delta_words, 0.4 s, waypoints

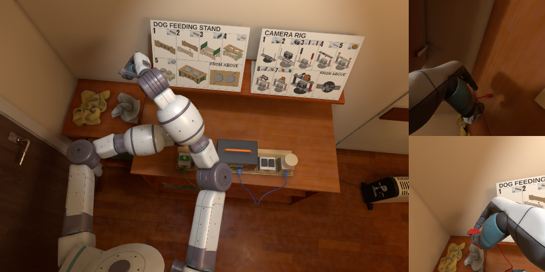R -310 891 645, -68 72 15, 19 -2 98, 3, tips 22 41 152, 24 73 155, 9 56 79. L -200 1320 604, -63 77 12, -20 0 -98, 23, tips 22 -28 153, 22 -88 154, 9 -54 92. Base. Camera 2181, 1 93 38, 100 -1 0

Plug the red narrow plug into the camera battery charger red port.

R right 0 close 3t503523492i504475490m500499501 L left 4 down 14 away 10 ccw 5 tipright 1 open 1t500500500i500500500m500500500 B500500500
